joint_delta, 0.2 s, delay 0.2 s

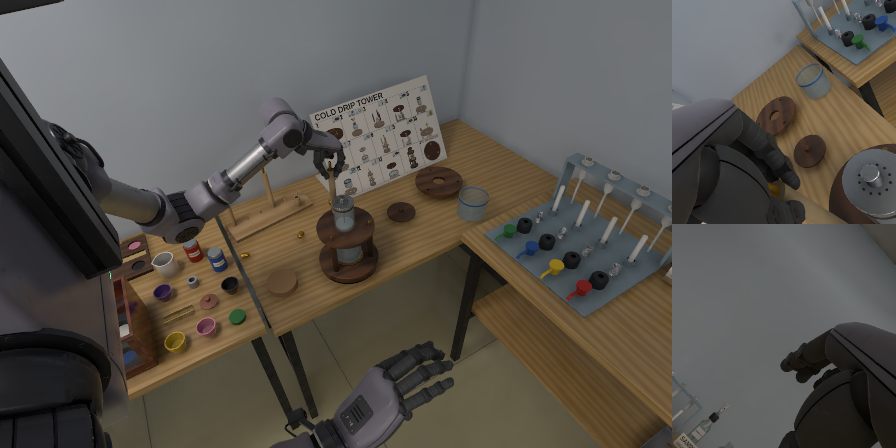R joints -35 12 138 146 8 -149, 399 -185 339, 87 -8 -49, 50 20 84, 96, tips 15 -12 123, 26 105 124, 5 106 125, -16 106 122, -40 102 103. L joints 18 26 102 24 -81 5, 557 409 296, 0 1 -100, -100 0 0, 9, tips 15 -35 124, 21 -58 125, 5 -60 125, -12 -43 56, -28 -40 51. Torso joints 548. Base. Camera 218 -385 925, 28 67 -69, 88 -47 -10

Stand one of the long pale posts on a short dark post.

L499499498499504499502t500501500i500499500m500499500r500500500l500501501 B500500500
